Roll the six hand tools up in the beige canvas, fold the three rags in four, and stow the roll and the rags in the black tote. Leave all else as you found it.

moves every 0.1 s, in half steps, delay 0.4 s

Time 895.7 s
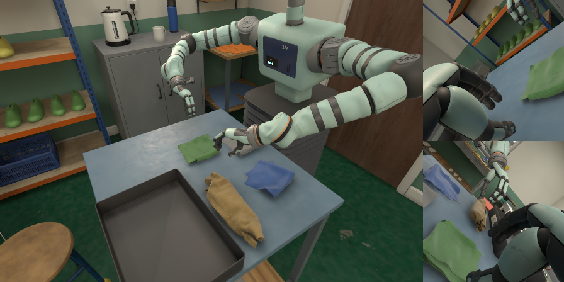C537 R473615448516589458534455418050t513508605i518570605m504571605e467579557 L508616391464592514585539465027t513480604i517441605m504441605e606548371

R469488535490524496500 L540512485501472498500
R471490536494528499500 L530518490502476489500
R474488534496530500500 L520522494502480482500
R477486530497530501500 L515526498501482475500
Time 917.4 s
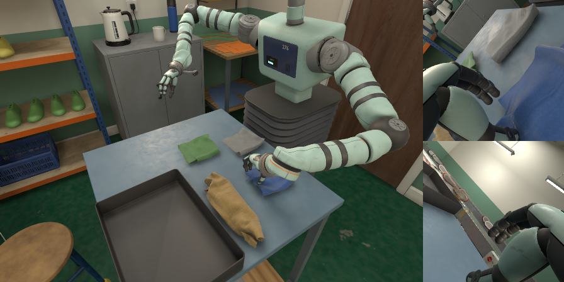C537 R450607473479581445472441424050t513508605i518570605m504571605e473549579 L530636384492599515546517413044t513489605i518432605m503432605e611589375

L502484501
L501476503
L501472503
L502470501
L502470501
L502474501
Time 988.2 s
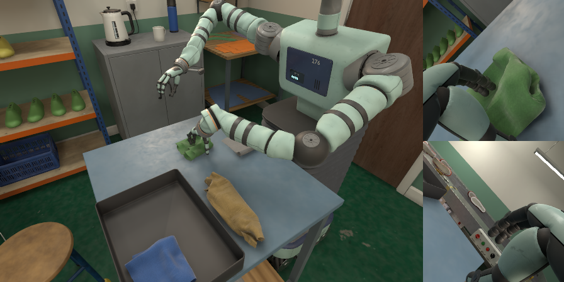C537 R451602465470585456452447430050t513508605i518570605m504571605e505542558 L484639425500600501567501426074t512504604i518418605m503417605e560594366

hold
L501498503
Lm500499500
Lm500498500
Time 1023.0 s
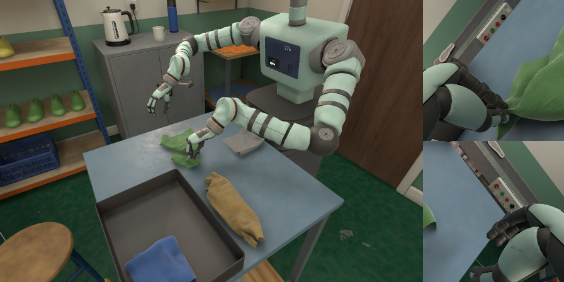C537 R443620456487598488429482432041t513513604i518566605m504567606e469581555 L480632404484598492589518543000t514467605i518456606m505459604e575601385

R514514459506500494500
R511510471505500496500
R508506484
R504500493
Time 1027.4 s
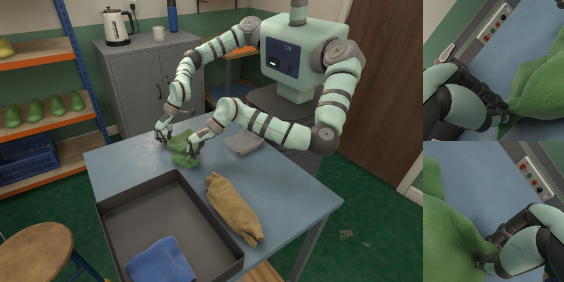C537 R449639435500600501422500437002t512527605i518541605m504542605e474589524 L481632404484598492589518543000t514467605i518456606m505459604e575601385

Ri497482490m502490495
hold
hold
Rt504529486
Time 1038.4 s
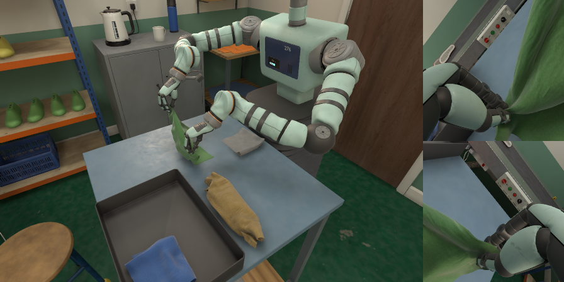C537 R454609442494600495423493437000t512530605i518539605m504540606e467575534 L478628405485599493589517543000t514467605i518456606m505459604e573599385

R472530485 L500502500
R473530483500500500500 L500502500
R471530482501500498500 L498502499
R473530483
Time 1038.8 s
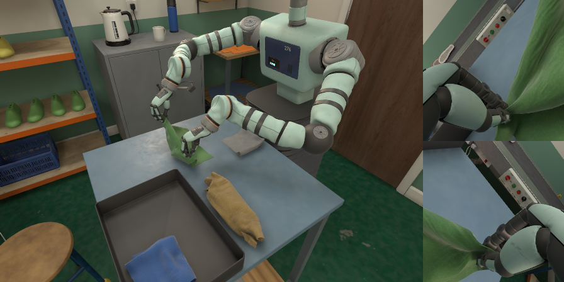C537 R447617438496600497423495437000t512530605i518539605m504540606e469579530 L476630404485599493589517543000t514467605i518457606m505459604e572600386

R473530483500500500500 L500500500
R472530485500500500500 L500502500
R472530485501500498500 L498502499
R473530483 L498502499
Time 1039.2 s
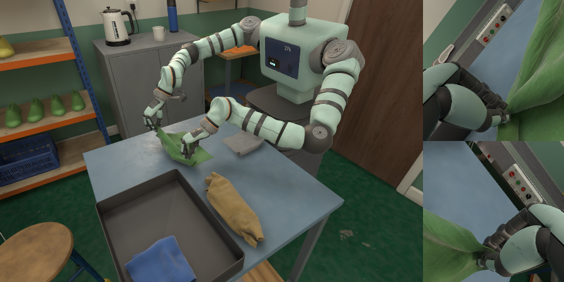C537 R441625434498600499423498437000t512530605i518539605m504540606e471582524 L476631403484598492589517543000t514467605i518457606m505459604e572600386

R476526485500500500500 L499500502
R483520489500500500500 L501500503
R488512493 L502498501
R494504499500502500500 L502498501
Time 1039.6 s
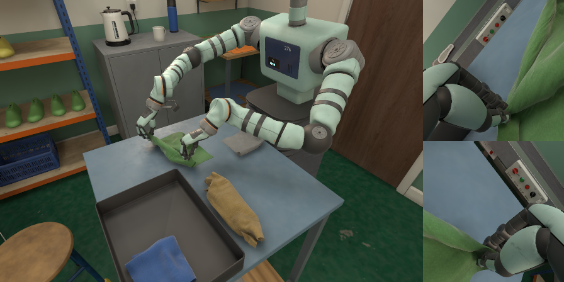C537 R434633430499600500423499437000t512530605i518539605m504540606e474584518 L475632403484598492589517543000t514467605i518457606m505459604e572600387

hold
hold
R502500504 L502496501
R502504504
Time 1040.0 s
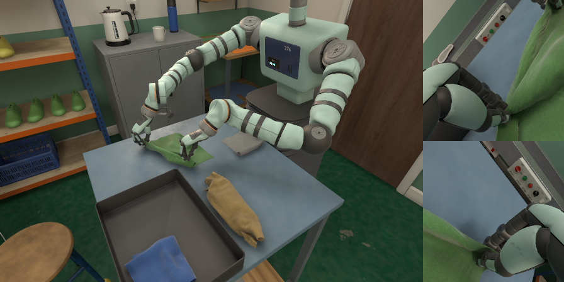C537 R430637427500600500423500437000t512530605i518539605m504540606e477585511 L475633403484598493589517543000t514467605i518456606m505459604e571601387

R502506501
R502506501
hold
hold
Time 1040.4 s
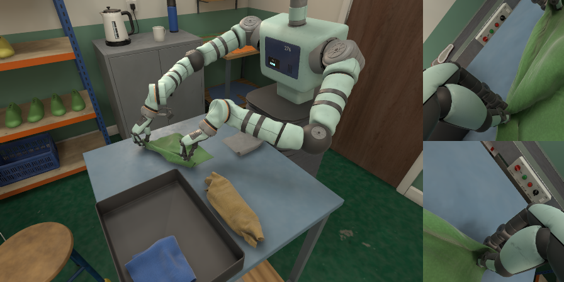C537 R430638427500600500422500437000t512530605i518539605m504540606e477585511 L475633403484598493589517543000t514467605i518456606m505459604e571601387

hold
hold
R504500505
R507500507t503523490i498489494m500495496
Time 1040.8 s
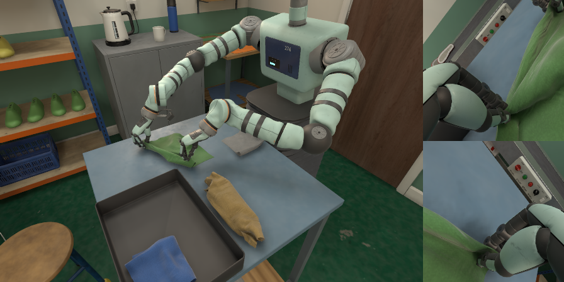C537 R430639427500600500422500437000t512530605i518539604m504540606e478585510 L475633403484598493589517543000t514467605i518456606m505459604e571601387

R507500507t501505498i500506501m499510500
R507500507t501486500i500522502m500522500
R507498507t501481500i500525500
R507498507t500478500i499524499m501516500
R507498507t500483499i499517498m500509500
R507498507t500488499i500505500
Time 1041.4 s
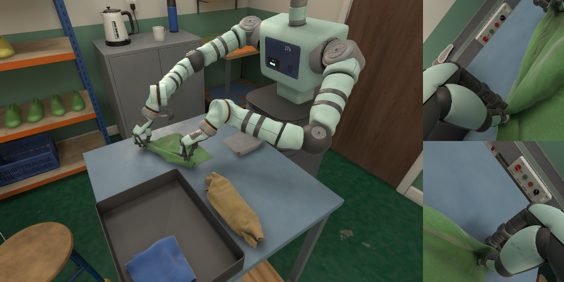C537 R431639428500600500422500437000t512531604i518541605m503543605e477586511 L475633403484598493589517543000t514467605i518456606m505459604e571601387

R508498505i500498500
R506498506i500496501m500502500
R506498506t500505501
R507498507t500507501
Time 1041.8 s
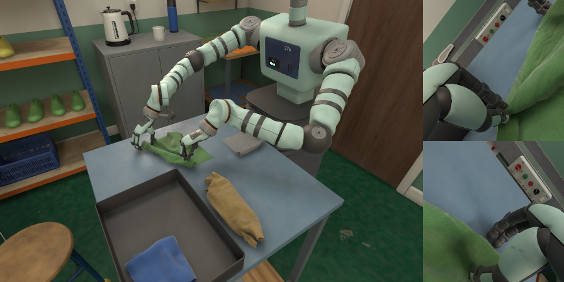C537 R432639429500600500422500437043t513511604i517569605m504564605e477586513 L475633403484598492589517543000t514467605i518457606m505459604e571601387

R507498507t500507501m500499500
R506498506t500506501
Rt499505500m500499500
Rt500503500i500498500
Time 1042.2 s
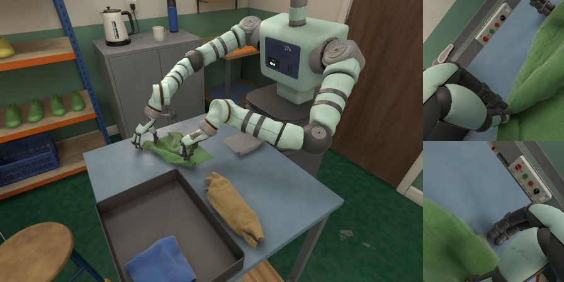C537 R433639429500600500422500437050t513505604i517567605m503568605e476587514 L475633403484598492589517543000t514467605i518457606m505459604e571601387

Rt500508499i500494499m500497499
Rt501513498i500490498m500494499
Rt500509499i500493499
hold
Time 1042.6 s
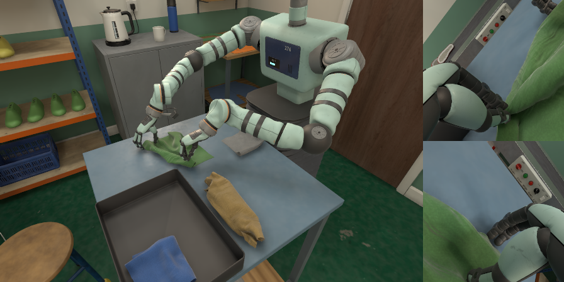C537 R433639430500600500422500437043t513512605i517567606m503567605e476587516 L475633403484598492589517543000t514467605i518457606m505459604e571601387

R503494502t499500500m500497500
R503488502t500499500
R502482501i500500501
R500478500t500492501i500508501m500506501
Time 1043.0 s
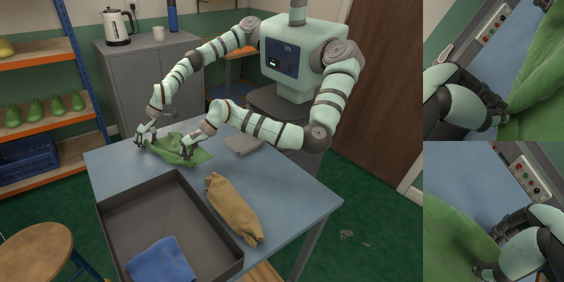C537 R433639430500600500422500437026t513521604i517558604m503562604e476587516 L475633403484598493589517543000t514467605i518457606m505459604e571601387

R497476498t500491501i500509501m500507501
R493474493500502500500
R489474491
R487476490500504500500
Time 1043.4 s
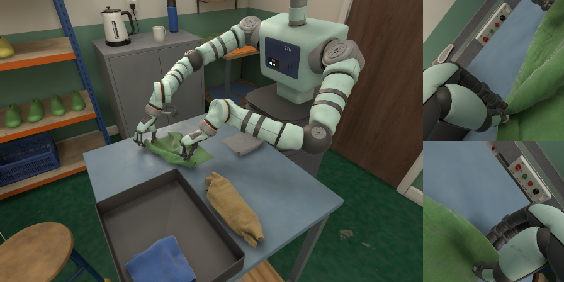C537 R433637430500600500422500437026t513520604i517558605m503560605e475586516 L475633403484598492589517543000t514467605i518457606m505459604e571601387

R487476490
R491480492
R495486497499502502500
R500492500
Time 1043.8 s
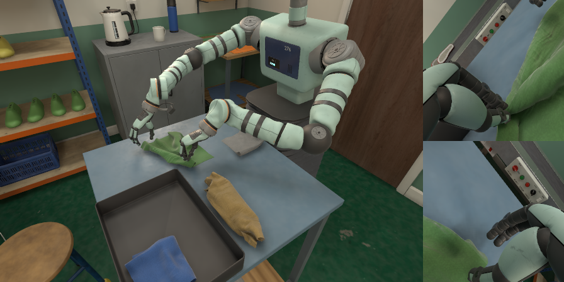C537 R431632428500600500421500438042t513512605i517566606m503566605e475584514 L475633403484598492589517543000t514467605i518457606m505459604e571601387

hold
hold
R511496509
R519496514
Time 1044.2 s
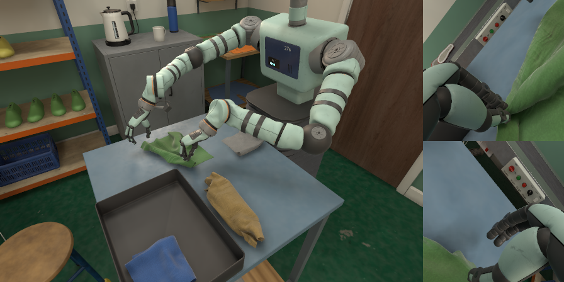C537 R429629426500600500420500440042t513512605i517566606m503566605e476581510 L475633403484598493589517543000t514467605i518457606m505459604e571601387

R529496521500502500500e489502526
R539494529
R544494532
R545494533501502498500
R547494534
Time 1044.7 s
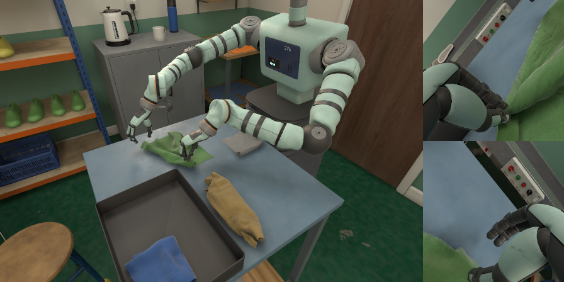C537 R431629428499600500420499440042t513512605i517566606m503566605e474582514 L475633403484598493589517543000t514467605i518457606m505459604e571601387

R548494532501502498500
R545496530
R541494528500502500500
R531496522
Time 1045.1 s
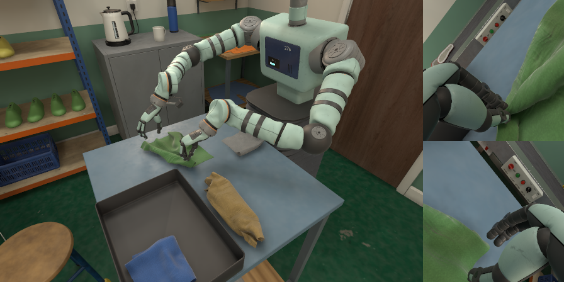C537 R439629434499600500419499441042t513512605i517566606m503566605e472583522 L475633403484598493589517543000t514467605i518457606m505459604e571601387

R520496513
R512496507
hold
hold
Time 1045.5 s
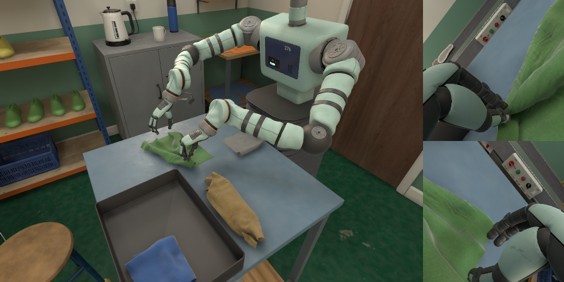C537 R449628440499600500418499442042t513512605i517566606m503566605e471585529 L475633403484598493589517543000t514467605i518456606m505459604e571601387

hold
R500506500501500498500
R499516497502500497500
R499522497502500497500
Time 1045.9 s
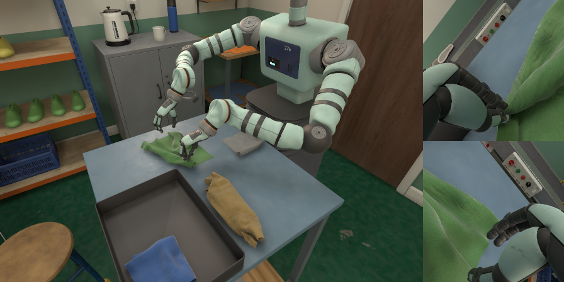C537 R452628442500600500418500442042t513512605i517566606m503566605e470585531 L475633403484598492589517543000t514467605i518457606m505459604e571601387

R499526497
R498524499501500498500
R500518500
R502514501
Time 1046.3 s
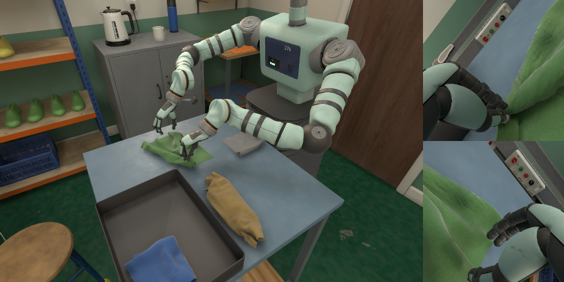C537 R451631442501600501418502442042t513512605i517566606m503566605e471586530 L475633403484598492589517543000t514467605i518457606m505459604e571601387

R502512501
R502512501
R502512501
R502506501
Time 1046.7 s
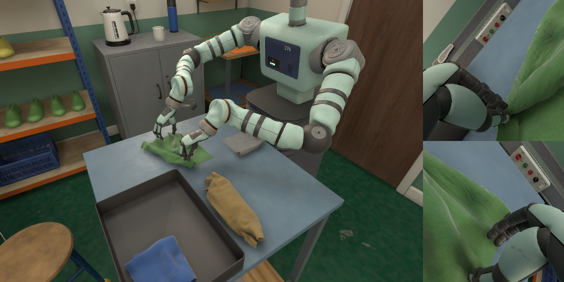C537 R451636441503600502418503442042t513512605i517566606m503566605e472588529 L475633403484598492589517543000t514467605i518457606m505459604e571601387

hold
R502502501501500498500m500501500
Ri501500500
hold
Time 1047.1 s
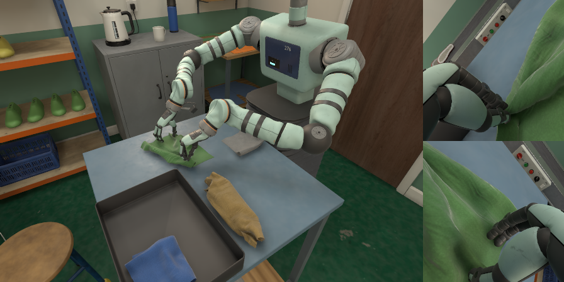C537 R451639441502600502418503442042t513512605i517566606m503566605e473590529 L475633403484598492589517543000t514467605i518457606m505459604e571601387

R503502502t500503500i501497500m500498501
R505502503t500505500i500495500m500496500
R505502503t500505500m500495500
R506502506t500505500i500495500m500495500
R506502506t500504500i500495500m500496500
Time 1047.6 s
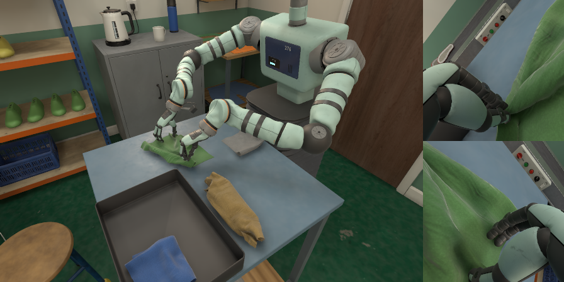C537 R451639441502600502418503443042t513512605i518566605m503566605e473590529 L475633403484598492589517543000t514467605i518457606m505459604e571601387

R507502504t500504500i500495500m500495500
R507502504t500505500i500494500m500496500
R506502506t500505500i500494500m500496500e498496499
Rt500505500i500494500m500496500
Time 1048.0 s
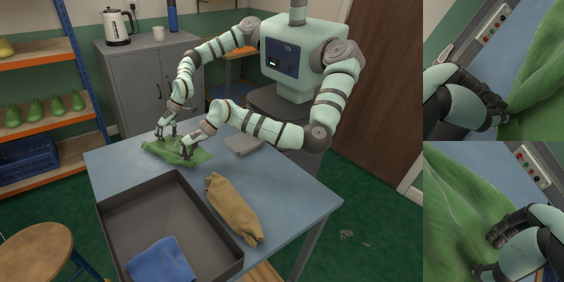C537 R451639442502600502418503442032t513517605i518562605m503561605e473590529 L475633403484598493589517543000t514467605i518457606m505459604e571601387

R504502505t500505500i500494500m500496500
R506502506t500505500i500494500m500496501
Rt500506500i500494500m500495501
R504502505t500506500i500494500m500495500
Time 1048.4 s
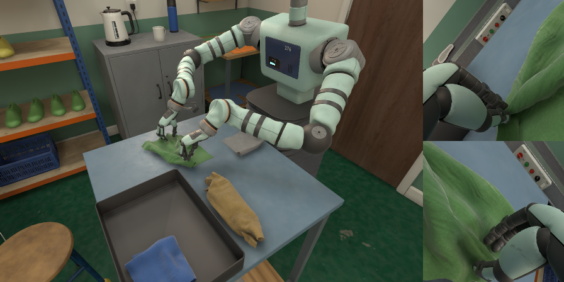C537 R452639442503600502418503442022t513522605i518555606m503556605e472590530 L475633403484598492589517543000t514467605i518457606m505459604e571601387

R504502505t500506500i500493500m500494500
R505502503t500507499i500493499m500494499
R505504503t500507499i500492498m500494500
R504504505t500503499i500493498m500494499
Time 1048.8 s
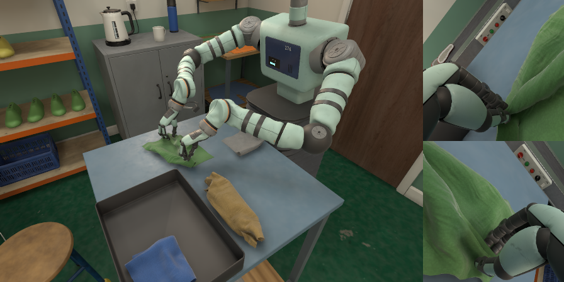C537 R453639443503600502418503442009t513527605i518548606m504549606e472590531 L475633403484598492589517543000t514467605i518457606m505459604e571601387

R506502506t500504499i500498499m500498499
Rt501515495i499491496m500495497
Rt502525490i498486493m501492495
Rt504531486i497482491m501490495
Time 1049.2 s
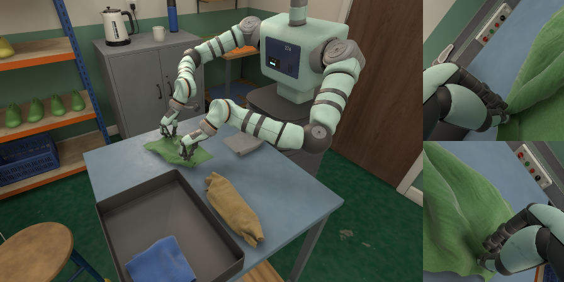C537 R454639443503600502418503442002t513530605i518543606m503545606e472590531 L475633403484598492589517543000t514467605i518457606m505459604e571601387

R502500504
hold
R502500501m500489494
hold
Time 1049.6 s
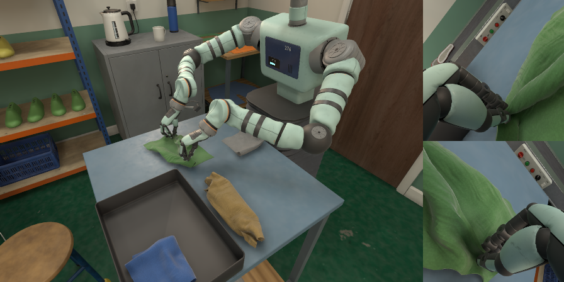C537 R454639443503600502418504442001t513530605i518542605m504545606e472590531 L475633403484598492589517543000t514467605i518457606m505459604e571601387

hold
Rm503490495
Ri497480490
R502494501499500502500 L502496501
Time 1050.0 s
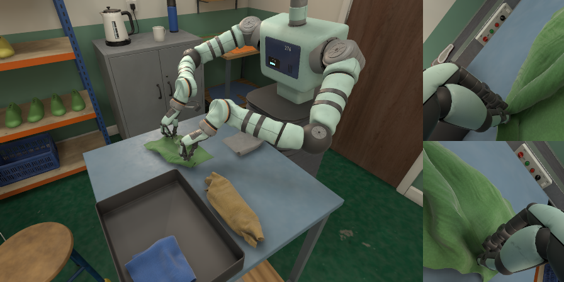C537 R454639444503600502418504442000t513531605i518542606m502544606e472590531 L475633403484598492589517543000t514467605i518457606m505459604e571601387

R502486501498500503500 L503492502
R500476500497500505500 L503490502
R500468500497498505500 L505488503
R502464501497498505500 L505486503
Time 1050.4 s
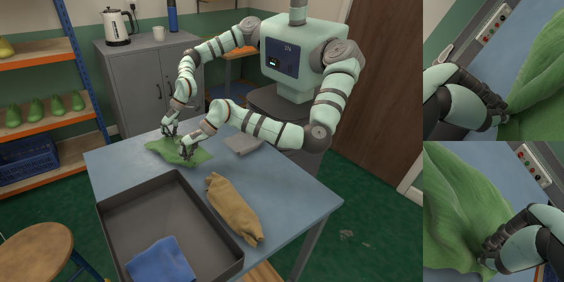C537 R454639444503600502418503442000t513531605i518542606m503544606e472590531 L475633403484598492589517543000t514467605i518457606m505459604e571601387

R502464501496498507500 L505486503
R501470498 L505486503
R500476500498500503500 L503488502
R502482501498500503500
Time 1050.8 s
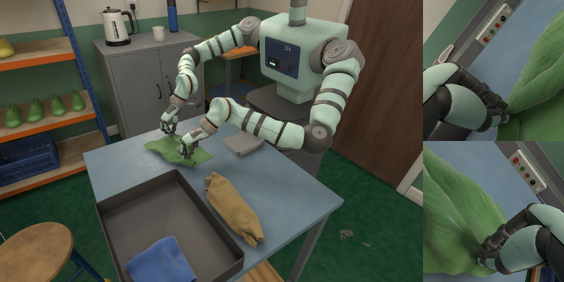C537 R454634443499600500419499442000t513531605i518542606m503544606e471589532 L475631403484598492589517543000t514467605i518457606m505459604e571600387

hold
hold
hold
R499488502 L501486503
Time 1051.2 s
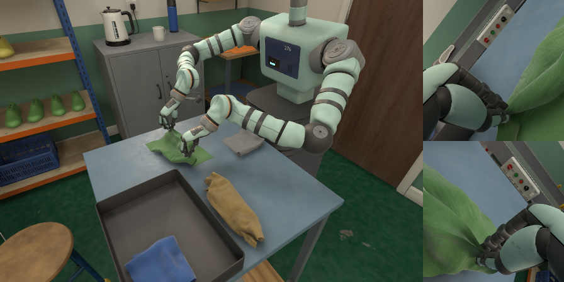C537 R454628443496600498419495441000t513531605i518542606m503544606e471586533 L476629403484598492589517543000t514467605i518457606m505459604e572600386

R498478503499500502500 L500476504
R497466505496498502500 L500464504501498498500
R494456506496498502500 L500454504e482474496
R493450507498498503500 L497446505502500497500
R491446511498498503500 L496440507502498497500
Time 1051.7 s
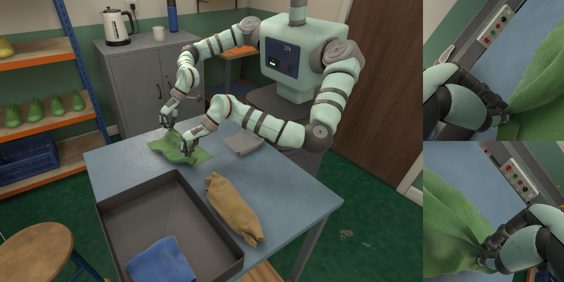C537 R454627443496600497419495441000t513531605i518542606m503544606e470586533 L476629404484598492589517543000t514467605i518457606m505459604e571599386

R491444511498500503500 L495440508
R487446513498500503500 L493442512
R486444515498500503500 L490444515501498498500
R484446518498500503500e492468516 L489446517
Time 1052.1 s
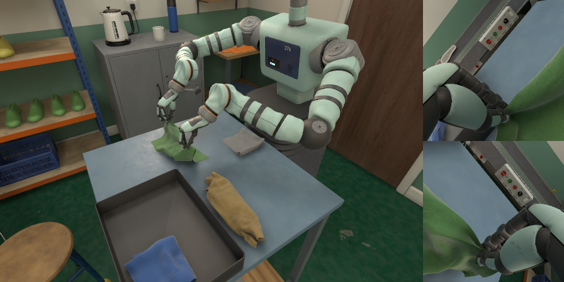C537 R452619444493600495420492440000t513531605i518542606m503544606e469582535 L475620404486599493589515544000t514467605i518457606m505459604e568594385

R487450518498500503500 L489450517
R488454516 L490454515
R490466513499500502500 L494464513500498500500
R495478508 L497476508
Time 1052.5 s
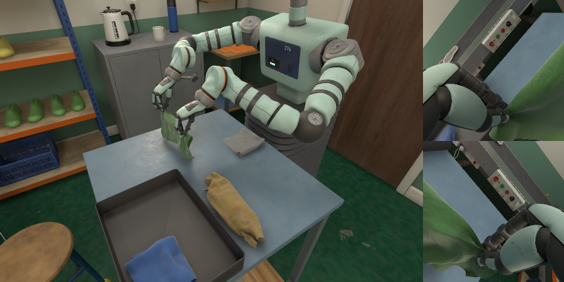C537 R449607447491599493421489440000t513531605i518542606m503544606e467576538 L473607407487599494588514545000t514467605i518456606m505459604e563588386

R500486504 L500486504
L502494501
hold
hold
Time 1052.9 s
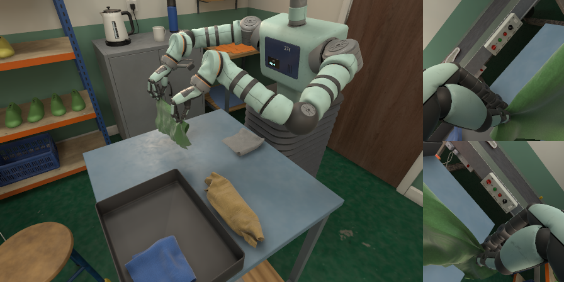C537 R445598450489599492421486440000t513531605i518542606m503544606e466570541 L471598410488599494588514546000t514467605i518456606m505459604e557583387

hold
hold
hold
hold
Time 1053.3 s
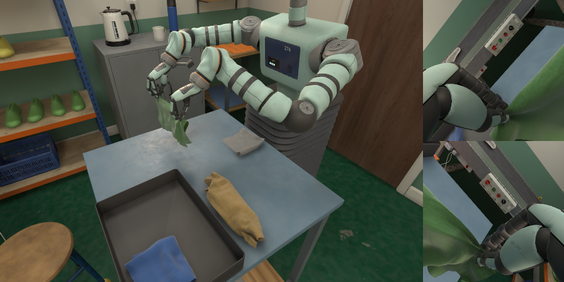C537 R445597450489599492421486441000t513531605i518542606m503544606e466570542 L470597410488599494588514546000t514467605i518456606m505459604e557583388

hold
hold
hold
hold
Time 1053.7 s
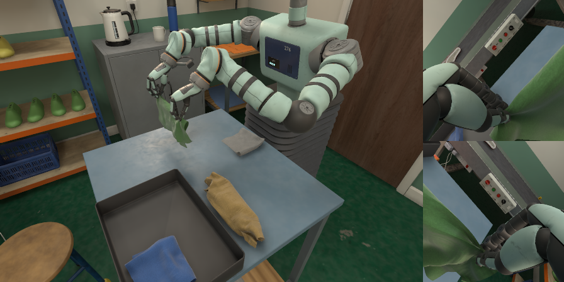C537 R445597450489599492421486441000t513531605i518542606m503544606e466570542 L470597410488599494588514546000t514467605i518456606m505459604e557583388

hold
hold
hold
hold
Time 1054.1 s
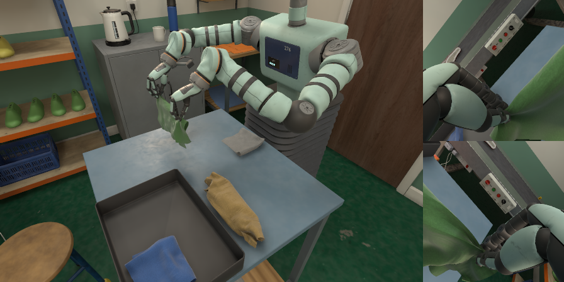C537 R445597450489599492421486441000t513531605i518542606m503544606e466570542 L470597410488599494588514546000t514467605i518456606m505459604e557583388

hold
hold
hold
hold
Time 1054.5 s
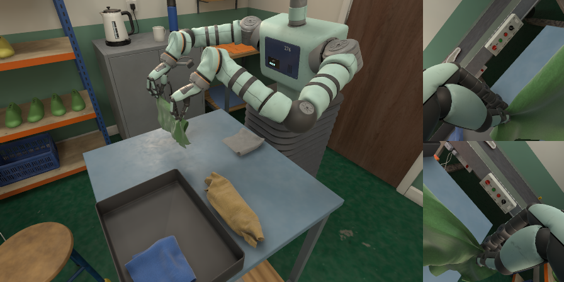C537 R445597450489599492421486441000t513531605i518542606m503544606e466570542 L470597410488599494588514546000t514467605i518456606m505459604e557583388

hold
hold
hold
hold
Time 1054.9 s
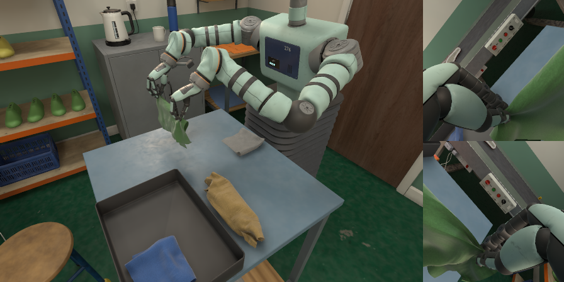C537 R445597450489599492421486441000t513531605i518542606m503544606e466570542 L470597410488599494588514546000t514467605i518456606m505459604e557583388

hold
R478488486 L478488486
R464480478 L464480478
R517494511 L517494511
R568508542 L569508541
R519496512 L520496510
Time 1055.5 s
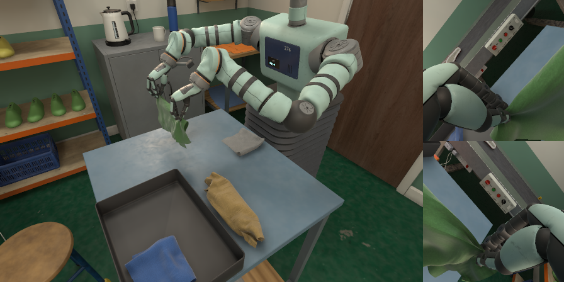C537 R445597450489599492421486441000t513531605i518542606m503544606e466570542 L470597410488599494588514546000t514467605i518456606m505459604e557583388

R454484469 L452484470
R489498491 L488498493
R553514533 L554514531
R527506517 L527508517
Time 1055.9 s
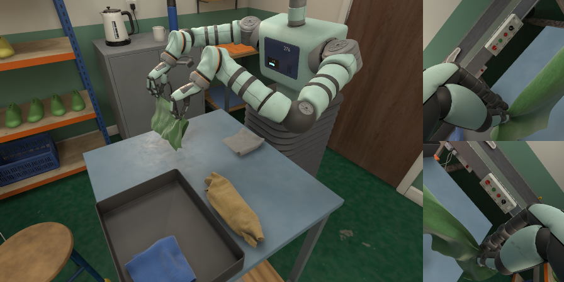C537 R447596452489599492421486440000t513531605i518542606m503544606e466569543 L473597411488599494588514546000t514467605i518456606m505459604e558583387

R469496481 L471496482
R471498482 L471498482
R503502502 L503502499
R515498510 L515498510
